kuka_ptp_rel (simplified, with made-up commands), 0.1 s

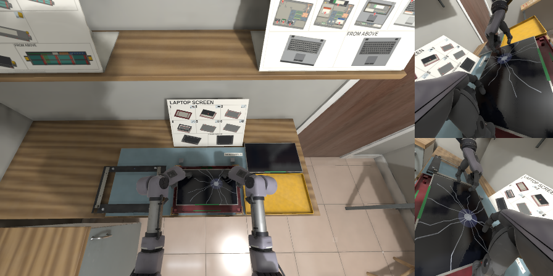R joints -8 -7 100 29 -70 -57, 387 -126 63, 0 9 -100, 63 78 7, 40, tips 15 9 116, 24 83 117, 5 43 74, -11 40 66, -27 38 59. L joints -8 -6 101 29 -70 -56, 385 131 64, 0 -9 -100, -64 77 -7, 39, tips 14 -9 116, 24 -83 117, 5 -43 74, -11 -40 66, -27 -38 59. Torso joints 675. Base. Head 0 64. Camera 222 0 917, 43 0 -90, 0 -100 0

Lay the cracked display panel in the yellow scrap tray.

R: PTP_REL {A1 0.00, A2 0.30, A3 0.08, A4 0.18, A5 -0.04, A6 0.08}
R: GRIP(24.6)
R: SET_thumb({thumb_x -0.5, thumb_y 0.9, thumb_z 0.0})
L: PTP_REL {A1 0.03, A2 -0.30, A3 -0.12, A4 -0.17, A5 0.05, A6 -0.09}
L: GRIP(24.0)
SET_base({forward 0.0, left -2.4, turn_left 0.00})
